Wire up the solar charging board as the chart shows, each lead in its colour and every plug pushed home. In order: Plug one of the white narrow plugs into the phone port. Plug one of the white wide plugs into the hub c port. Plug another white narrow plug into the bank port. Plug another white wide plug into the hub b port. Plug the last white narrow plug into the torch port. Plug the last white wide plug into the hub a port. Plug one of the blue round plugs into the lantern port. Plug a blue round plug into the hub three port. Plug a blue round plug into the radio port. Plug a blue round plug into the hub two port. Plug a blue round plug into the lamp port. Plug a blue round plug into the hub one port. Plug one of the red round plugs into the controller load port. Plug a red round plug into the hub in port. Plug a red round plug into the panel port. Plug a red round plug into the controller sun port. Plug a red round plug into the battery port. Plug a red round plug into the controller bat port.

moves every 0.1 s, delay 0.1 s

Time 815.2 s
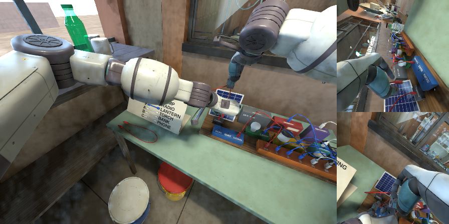C542 R565565364500600500548500587000t523547634i528563636m509555580e643527270 L569600362533569564407512535012t522465653i523420655m509446593e418530334

Lt500497500i500502500
L500501500t500495500i500504500
hold
Lt499496500i500504500
Lt499496500i500504500
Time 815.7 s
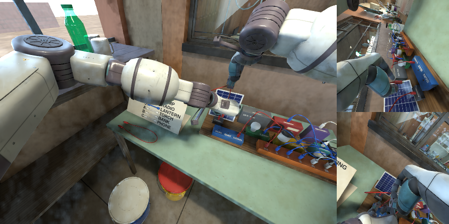C542 R565565364500600500548500587000t523547634i528563636m509555580e643527270 L569600362533569564407512535006t522460653i524423655m509446593e418530334

Lt500496500i501504500
Lt500496500i500504500
Lt500499500i500501500
Lt501495499i501505499m500500498
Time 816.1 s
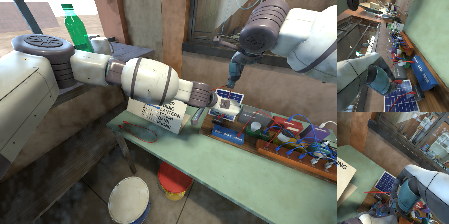C542 R565565364500600500548500587000t523547634i528563636m509555580e643527270 L569600362533569564407512535000t521456653i524428655m509446593e418530334

Lt500499500i500502500m500500501
Lt500498499i500502499m500500499
Lt500495499i500504499m500500497
Lt500497499i500502499
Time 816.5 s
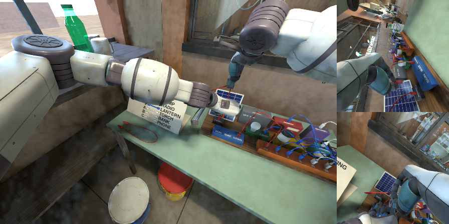C542 R565565364500600500548500587000t523547634i528563636m509555580e643527270 L569600362533569564407512535000t521454653i524430654m509445591e418530334

Lm500500496
Li500502499m500500496
Li500503499m500500496
Lt500497499m500500496
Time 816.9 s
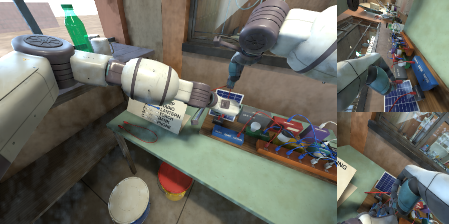C542 R565565364500600500548500587000t523547634i528563636m509555580e643527270 L569600362533569564407512535000t521453653i524430654m509445587e418530334

hold
Lm500500498
hold
Li501504499m500500499
Lt501497499m500500499
